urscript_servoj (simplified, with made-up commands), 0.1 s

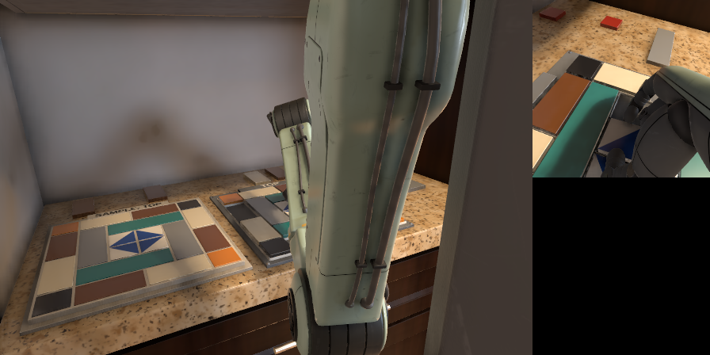R joints 18 5 121 -21 -95 72, 551 -208 16, 42 14 -90, 3 -99 -14, 25, tips 23 26 129, 23 86 130, 8 54 76, -14 52 68. Torso joints 668. Base. Camera -129 171 341, 88 -36 -32, -39 -92 -3
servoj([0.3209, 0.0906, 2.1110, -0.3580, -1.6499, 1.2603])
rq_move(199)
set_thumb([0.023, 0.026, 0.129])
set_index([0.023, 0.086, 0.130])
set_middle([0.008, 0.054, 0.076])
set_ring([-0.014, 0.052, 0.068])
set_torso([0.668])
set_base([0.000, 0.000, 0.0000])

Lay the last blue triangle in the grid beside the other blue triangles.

servoj([0.3242, 0.0960, 2.1017, -0.3557, -1.6468, 1.2591])
rq_move(233)
set_thumb([0.023, 0.037, 0.126])
set_index([0.024, 0.076, 0.127])
